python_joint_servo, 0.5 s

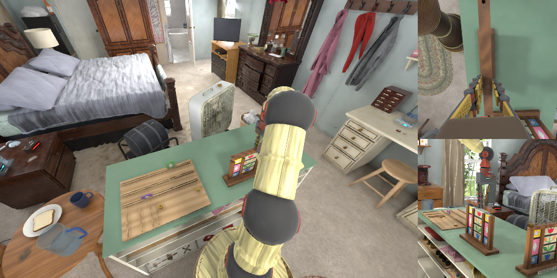R joints 57 15 28 82 0 55 -132, 365 -508 260, 0 0 -100, 97 -26 0, 23. Torso joints 297. Base. Camera 40 134 954, 56 -45 -69, -63 -78 0
arm.servo_j([0.992, 0.260, 0.488, 1.425, 0.005, 0.968, -2.305])
arm.gripper.move(0.023)
torso.move(0.297)
base.move(0.000, 0.000, 0.000)

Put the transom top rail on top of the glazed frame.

arm.servo_j([0.991, 0.279, 0.506, 1.429, 0.005, 0.928, -2.306])
arm.gripper.move(0.000)
